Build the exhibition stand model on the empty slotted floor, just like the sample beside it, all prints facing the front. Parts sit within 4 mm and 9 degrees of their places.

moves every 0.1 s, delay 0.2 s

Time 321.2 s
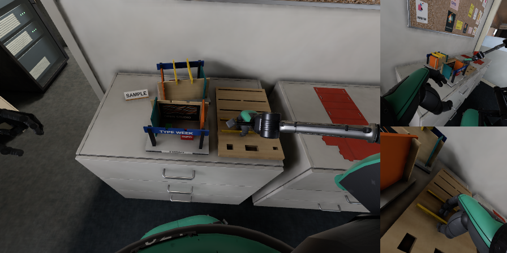C556 R556642342500600504504496600022t515528624i524565626m506566625r490540566l479539559e617552275 L403594298573564475455517413045t515483625i524423625m506423626r490459566l479461560e396583220 E486550

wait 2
Ri500498499m500499500
Rt500504500i500494500m500495500
hold
Rt500505500i500495500m500495500
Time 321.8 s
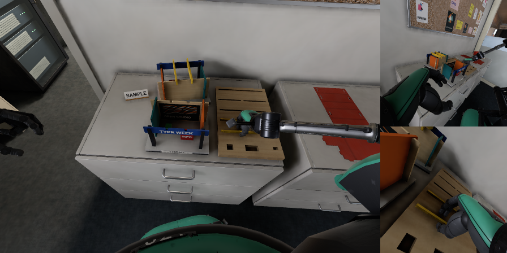C556 R556642342500600504504496600022t515528624i524564625m506565625r490540566l479539559e617552275 L403594298573564475455517413045t515483625i524423625m506423626r490459566l479461560e396583220 E486550

R500500500t500504500i500494500m500495500
Rt500504500i500494500m500495500
Rt500504500i500494500m500495500
Rt500504500i499494500m500495500
